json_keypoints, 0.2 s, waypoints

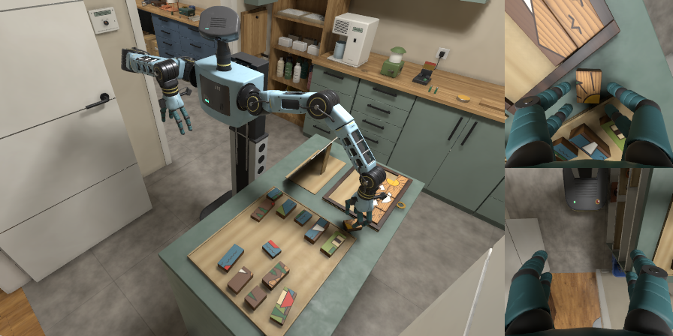R 347 29 1169, 0 0 -100, 0 100 0, 112, tips 19 -66 131, 19 66 131, -19 66 131, -19 -66 131. L 56 746 920, 0 0 -100, 60 80 -1, 49, tips 19 32 131, 19 -33 131, -19 -32 131, -19 32 131. Base. Camera 852 909 1787, -56 -50 -66, -68 73 2
{"right": {"points": [347.7, 29.3, 1289.3, 347.4, -36.8, 1169.4, 347.5, 94.9, 1169.1], "thumb": [18.6, -65.8, 131.2], "index": [18.6, 65.7, 131.2], "middle": [-18.6, 65.7, 131.2], "ring": [-18.6, -65.7, 131.2]}, "left": {"points": [56.1, 746.2, 1039.8, 76.1, 773.4, 919.6, 35.2, 718.1, 920.0], "thumb": [18.7, 32.3, 130.8], "index": [18.6, -32.7, 131.0], "middle": [-18.6, -32.5, 131.0], "ring": [-18.6, 32.1, 131.1]}, "base": [0.0, 0.0, 0.000]}

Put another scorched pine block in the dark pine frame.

{"right": {"points": [347.6, 28.9, 1289.2, 347.5, -37.2, 1169.3, 347.5, 94.5, 1169.1]}, "left": {"points": [57.2, 745.9, 1038.9, 77.7, 773.2, 918.8, 35.9, 718.7, 918.9], "index": [18.6, -32.8, 130.9], "middle": [-18.6, -32.0, 130.8], "ring": [-18.6, 32.7, 130.8]}, "base": [0.1, 0.0, 0.000]}
